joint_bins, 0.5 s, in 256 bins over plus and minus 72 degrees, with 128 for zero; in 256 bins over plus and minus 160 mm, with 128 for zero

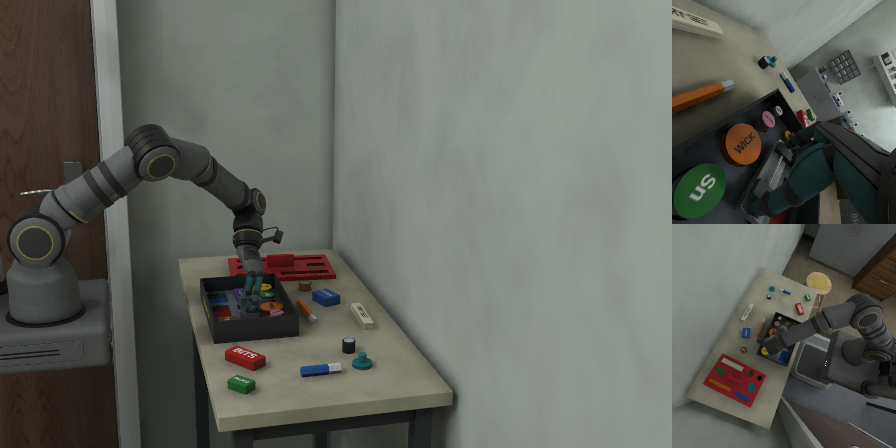R joints 5 49 37 88 123 -90 -43, 467 61 43, -17 -5 -98, 2 -100 5, 50, tips 12 -3 105, 13 80 105, 5 38 52. Torso joints 510. Base. Camera 222 -1632 703, 24 93 -28, 97 -24 1

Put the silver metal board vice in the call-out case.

134 120 130 145 125 146 141 110 128 128 128 128 128 128 128 128 128 128 128 128 128
